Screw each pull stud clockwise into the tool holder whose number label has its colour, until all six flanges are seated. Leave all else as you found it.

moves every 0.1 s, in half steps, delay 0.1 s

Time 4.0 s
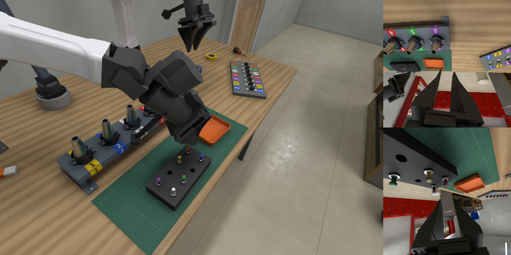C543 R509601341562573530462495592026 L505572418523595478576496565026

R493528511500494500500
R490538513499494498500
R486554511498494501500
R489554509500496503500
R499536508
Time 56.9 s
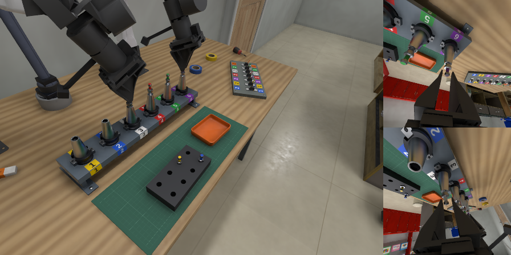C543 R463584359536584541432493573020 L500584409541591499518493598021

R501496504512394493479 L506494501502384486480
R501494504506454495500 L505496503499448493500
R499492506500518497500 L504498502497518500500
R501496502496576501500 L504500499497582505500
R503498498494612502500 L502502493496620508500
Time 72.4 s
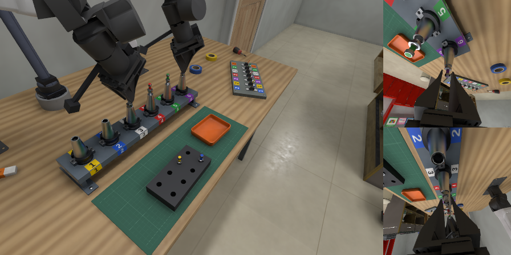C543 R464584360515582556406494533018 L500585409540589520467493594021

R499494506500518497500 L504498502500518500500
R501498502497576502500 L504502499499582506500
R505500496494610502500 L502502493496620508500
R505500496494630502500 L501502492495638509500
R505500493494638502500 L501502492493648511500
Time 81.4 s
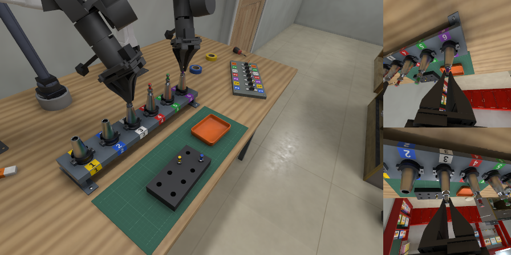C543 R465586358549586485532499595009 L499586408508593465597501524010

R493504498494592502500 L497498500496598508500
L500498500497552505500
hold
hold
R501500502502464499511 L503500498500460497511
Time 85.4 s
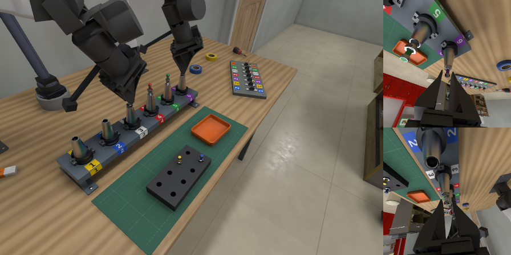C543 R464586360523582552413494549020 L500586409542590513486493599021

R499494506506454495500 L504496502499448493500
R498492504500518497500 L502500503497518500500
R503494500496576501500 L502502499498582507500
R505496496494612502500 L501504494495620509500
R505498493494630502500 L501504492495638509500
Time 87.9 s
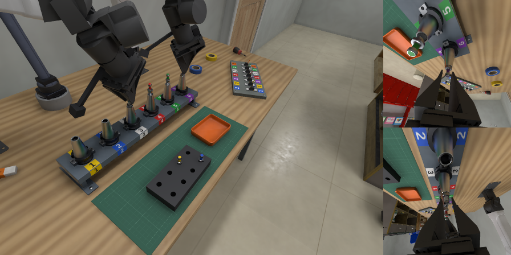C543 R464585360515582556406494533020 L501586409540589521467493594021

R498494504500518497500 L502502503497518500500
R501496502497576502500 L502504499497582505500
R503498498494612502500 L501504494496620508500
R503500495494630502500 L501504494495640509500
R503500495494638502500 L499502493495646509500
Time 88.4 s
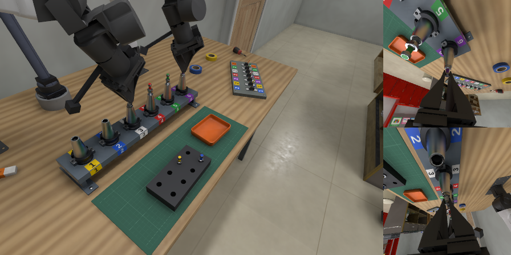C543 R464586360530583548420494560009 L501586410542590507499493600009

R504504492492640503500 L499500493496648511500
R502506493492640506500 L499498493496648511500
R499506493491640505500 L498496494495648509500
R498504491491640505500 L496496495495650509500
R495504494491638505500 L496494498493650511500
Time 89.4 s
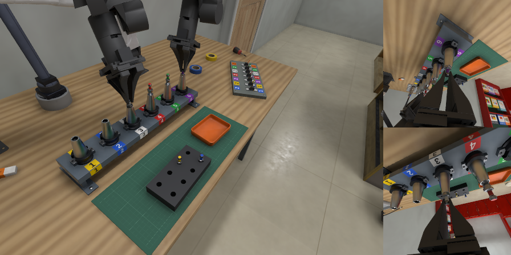C543 R464587357534586462573501569009 L498587408485592465596505473010

R501500502502464499511 L503498498498504501516
R503496500505424496500
R502494503508386494500
R504490505508370491500 L502496499
R505484503508362488500 L503494498497500500500
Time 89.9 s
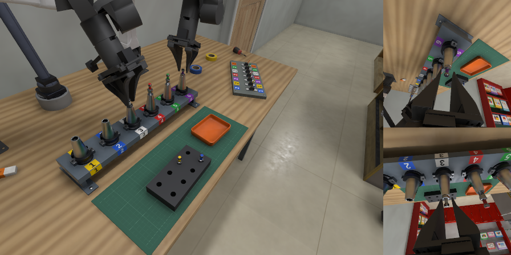C543 R464588358546587483536499593020 L499587408484592465596505471026

R504486505507360487500 L503490498
R502490506507362489500 L503484498
R499496506508362491500 L503478498497500500500
R499496506509362493500 L502474499
R501494504511368491500 L502472499497500500500
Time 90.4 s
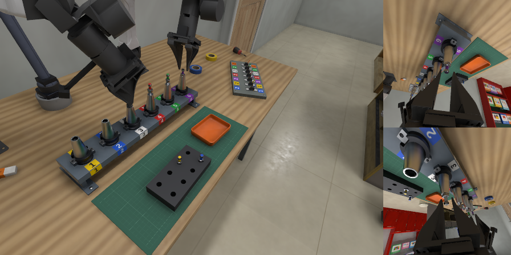C543 R463586359539584537439494579020 L499584408485592465596504471026

R505494506512376493500 L500474497
R501496504511394494479 L500478497
R501496504506452495500
R498496504500518497500
R501498502496578501500
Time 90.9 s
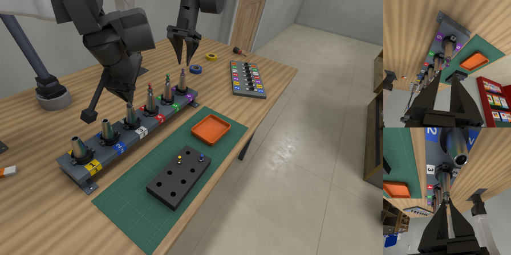C543 R463585360508581558402495521009 L499580408486592464596504471026

R503500498494612502500
R505500496492630503500
R503500495492636503500
R502502493492640503500
R501506494491640505500
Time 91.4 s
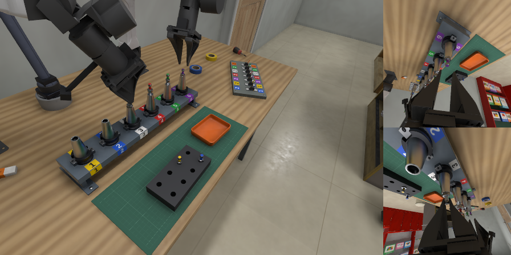C543 R464586360545584530451495587009 L499580408486592464596504471026

R498506494491640505500
R496504495492640503500
R493504495494638505500
R492502496492624503511
R496498498498554501500
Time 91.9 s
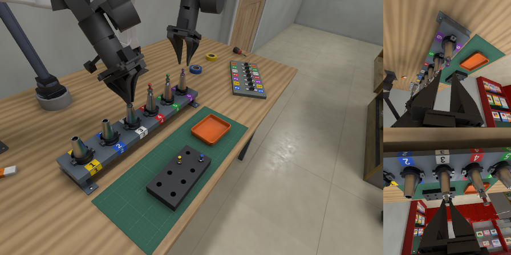C543 R464587358545586475550500587009 L499580408486592464596503471026

R499494498503476498500
R501494502505410496500
R499490506508378494500
R502486503507364489500
R504486502508360488500
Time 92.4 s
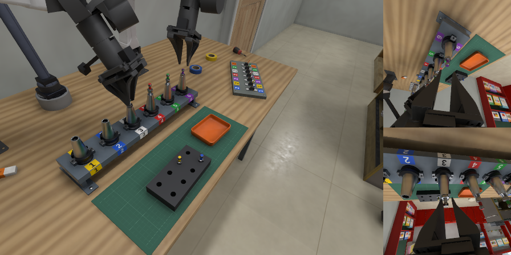C543 R464587358550587493518497598020 L499580408486592464596503471026

R504492505507360489500
R502496506509360493500
R499496506511362491500
R499496506511364491500
R504496505511374491500
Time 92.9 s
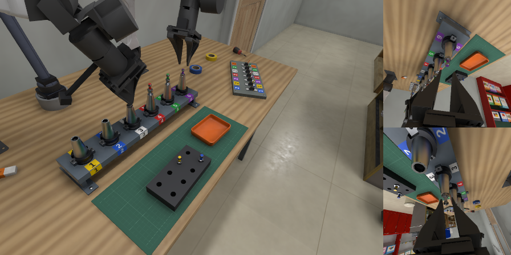C543 R463586359532583545424493565020 L499580408486592464596503471026

R501496504509394493479
R501494504506454495500
R498494504500520497500
R501498502497576502500
R503500498494612502500
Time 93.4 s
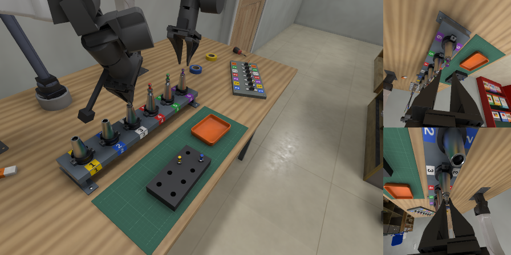C543 R463586360514581557405495530009 L499580408486592464596503471026

R505500496492630503500
R503500495494638502500
R502502493494640505500
R501504494492640506500
R498504494491640505500
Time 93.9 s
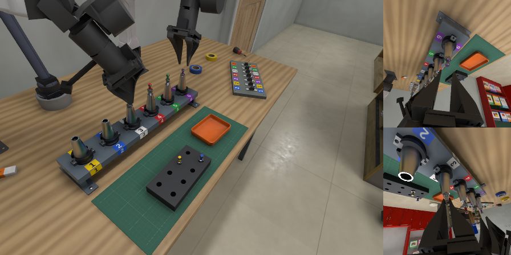C543 R465587359549585519470496595009 L499580408486592464596503471026

R496502495491640505500
R493502495492638503500
R493500495492624503511
R495496497498556501500
R499492498503474498500
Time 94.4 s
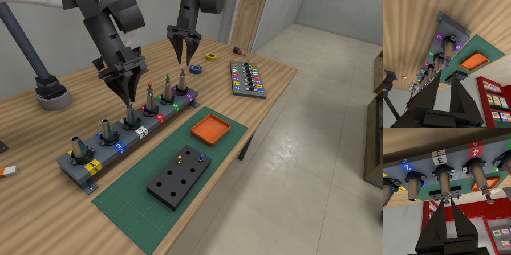C543 R464587357539586468562501578020 L499580408486592464596503471026

R500490503506410495500
R499488506507376492500
R502484503507364489500
R504486502507360487500
R502492503508360491500
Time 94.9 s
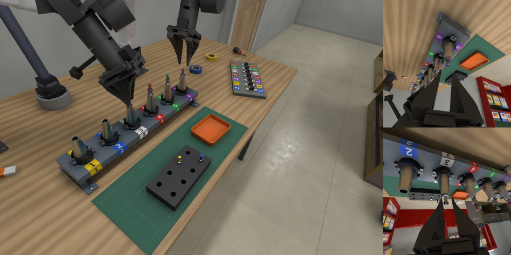C543 R464586359551586511486496599020 L499580408486592464596503471026

R499498506509362493500
R499498506509364493500
R502496506511366491500
R504496505511372491500
R501496504512392493479
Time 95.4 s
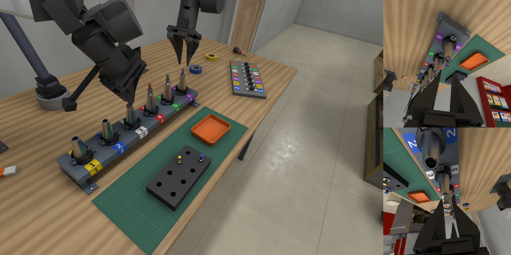C543 R463586360519582554409494541020 L499580408486592464596503471026

R499494506506452495500
R499494506500520497500
R501496502496578501500
R504498499494612502500
R505498496494630502500
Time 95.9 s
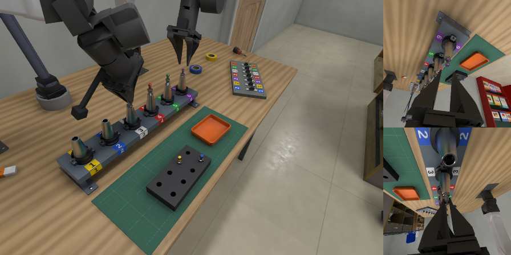C543 R464586360521582553410495544009 L499580408486592464596503471026

R505498496494636502500
R503502495492640503500
R502504493492642506500
R497504492494644505500
R497504492494644505500
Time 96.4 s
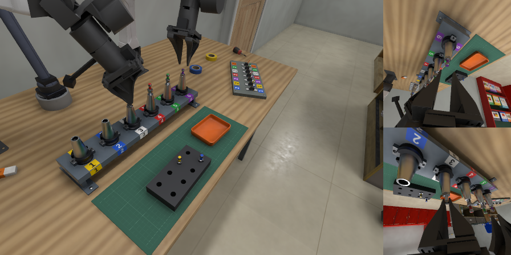C543 R465587359551585508489497599009 L499580408486592464596503471026

R495502494492642503500
R495502494492632503500
R496502495493594501500
R496502498496552501500
hold
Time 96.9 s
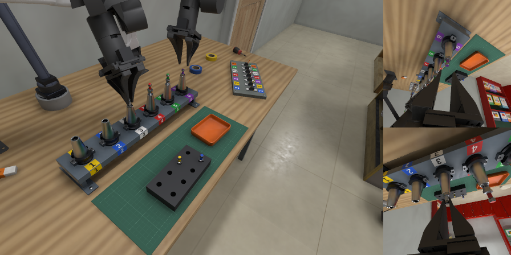C543 R464587357536586463570502572009 L499580408486592464596503471026

hold
R500504500497504500517
R500504500497502500500
hold
hold
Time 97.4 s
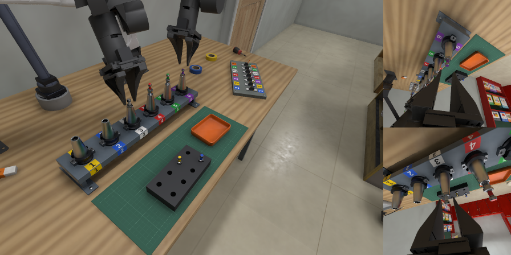C543 R464587357534586461573501568026 L499580408486592464596503471026

R498504501
R500498500 L498496497500492500500
R501490502 L495494494503482498500
R501480502 L494492487502462496500
R506474501499500498500 L492490481503448495500
R521480491500490500500 L490488475502432493500
R541490480502478499500 L489486470502420493500
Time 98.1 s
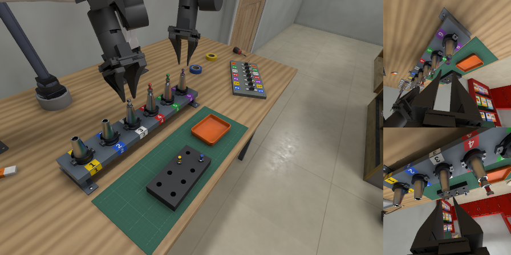C543 R464583357534586462573501568026 L498579406495593464600503494026

R568504466503462500500 L491486469501414492500
R595512450505452496500 L491486469500412490500
R621520437506442495500 L492482471500412487500
R638526429508436491500 L492478471499412486500
R646536430512434486500 L490482475501414489500
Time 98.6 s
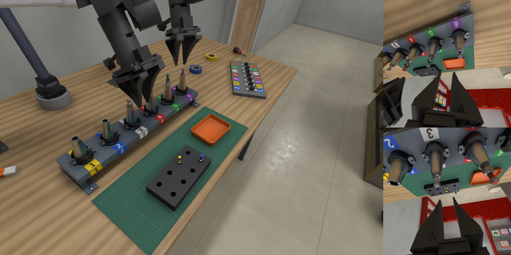C543 R478584350543586474553499585026 L497577400519593470587497548026

R646548433511436481500 L489486476503412488500
R636564440506440475500 L489486476500412487500
R621570447499448470500 L489490476500414487500
R603552456493456465500 L488494479497414487500
R579530465489466463500 L488496479496416485500
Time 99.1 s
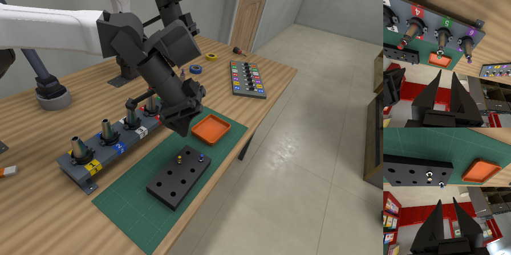C543 R506594338560580502509490599026 L494574396540591491540492591026

R554528475490476472500 L489496480495422484500
R528536483493486485500 L491496482494430487500
R511526491 L493498485494442487500
R508514497 L493502491495454491500
R506506498499498496500 L492508499498470494500
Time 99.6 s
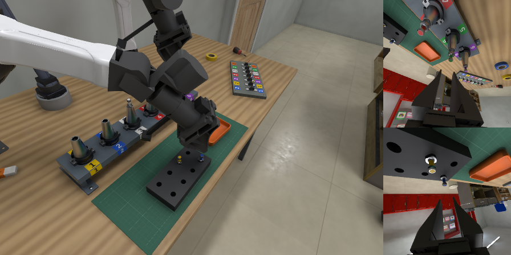C543 R517600334572569509491496600026 L492574392548587512485494599026

L492514506500482497500
L493516508
L493518511506498501500
L495512507
L498504504502500499500
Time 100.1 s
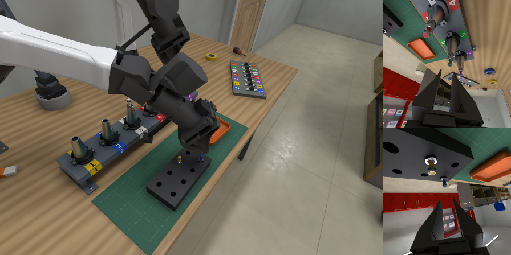C543 R517601333573568509491496600026 L490576393547586519472495596026

hold
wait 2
R500526503498498504500
R498552507497498505500
R498568504497500505500
R498572504497500505500
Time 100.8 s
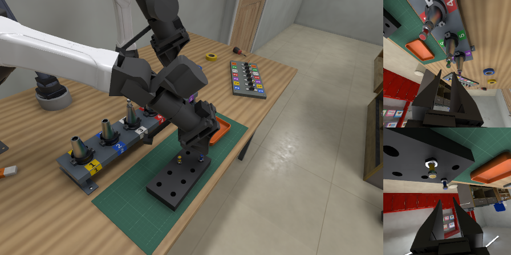C543 R517605334573568509491497600026 L490577393547586519472494596026

R497562505
R496552508
hold
hold
hold
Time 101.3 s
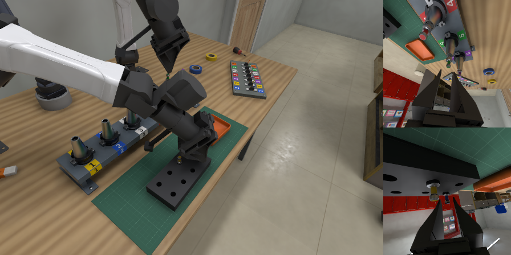C543 R517610334572569508491497600026 L490577393547586519472494596026

R498524504500498503474
hold
hold
R497522505
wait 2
R501486504499500498500
R504452505499500496500
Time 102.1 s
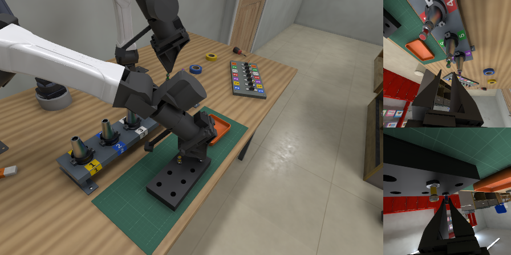C543 R517610334572569508491497600009 L490577393547586519472494596026

R504434505
R500422503499498496500
R479424509500494500500
R451432516499490506500
R414426520499484511500
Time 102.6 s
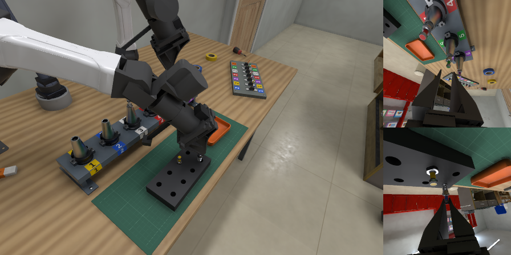C543 R515604335570571509490497599009 L490577393547586519472494596026

R385420525500480513500
R360420527500478510500
R349426528501476504500
R339432526502476499500
R338438527502476493500
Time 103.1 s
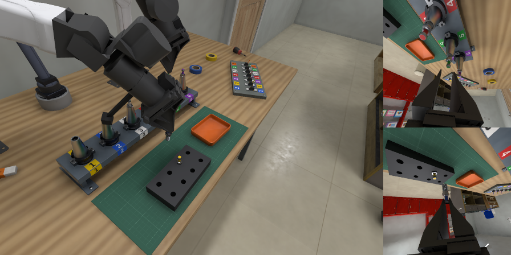C543 R491588339565574518477497597009 L490577393547586519472494596026

R343442525501478489500
R355448526502480486500
R374460521501482489500
R393474516502486493500
R426490513502490496500
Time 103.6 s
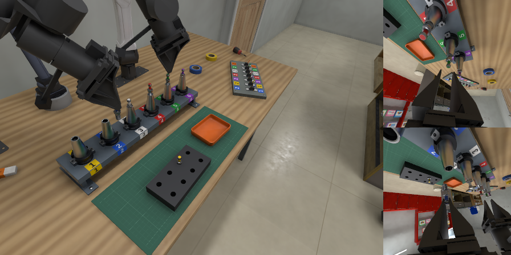C543 R461577343566569528464498593009 L490577393547586519472494596026

R457504511502492496500
R479512506
R491512505
hold
hold
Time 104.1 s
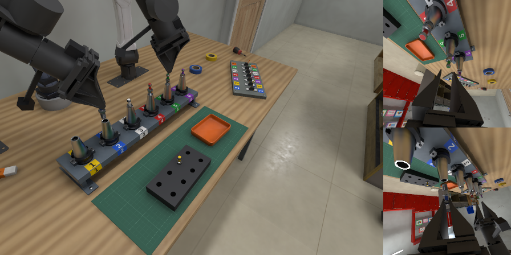C543 R454579344566569530461497592009 L490577393547586519472494596026

hold
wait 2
R502504506500498497500 L501512504499490506497
R503512508500496500500 L501524507500484510500
R503516508 L502532506497486510500
R504516505 L504532505499490506500
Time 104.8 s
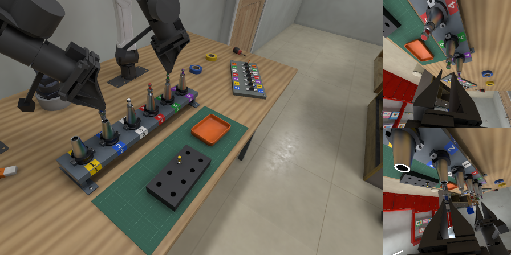C543 R454580344565569530461497592009 L490578394544588520467495594023

R502522506500498500500 L502528503
R501524504 L501522502
R501524504 L501516502498498501500
R498524504
L500506500
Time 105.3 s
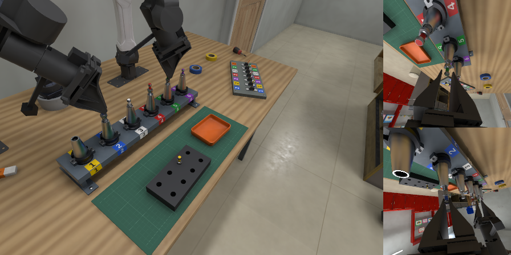C543 R454583344566569530461497592009 L490582394542588521465494594023

R499514506
hold
hold
R499514506501498502517
hold
hold
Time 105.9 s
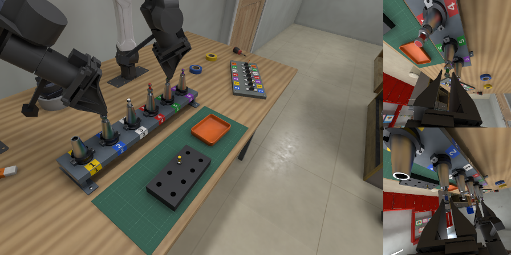C543 R454584344566569530461497592026 L490583394542588521465494594023

hold
R499504506
R499490506
R499476506
R499464506
R505460503498492501500
R506468501494480502500
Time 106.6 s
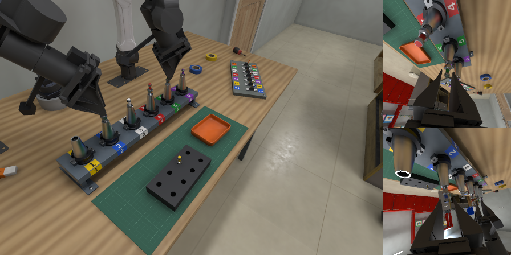C543 R453581344565570530461497592026 L490583394542588521465494593023

R504478499491462507500
R501486502489446512500
R502488499488434514500
R501486502487426516500
R502484503487422516500
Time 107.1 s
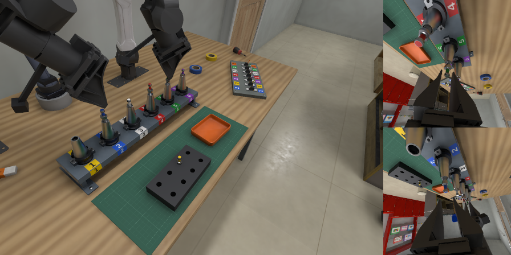C543 R454577344551576541437500578026 L490583394542588521465494593023

R501486507487424516500
R499492508488432514500
R498496507490444513500
R495504504493458511500
R491516505497472510500
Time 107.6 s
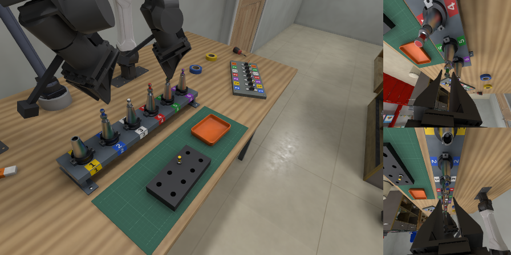C543 R453575345518584550407498537026 L490583394542588521465494593023

R488518507501484507500
R493506508503492500500
R495502509
R495502509502496499500
R495500507
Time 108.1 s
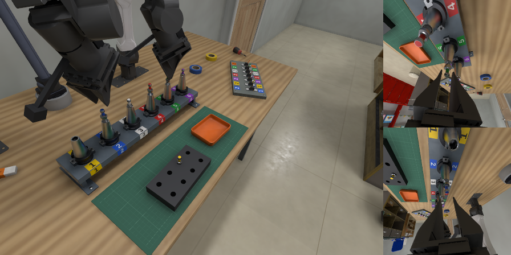C543 R452576344510586551403496526026 L490583394542588521465494593023

hold
hold
hold
R493514501495496504497
R489530496489492509500
R493538495491488507500
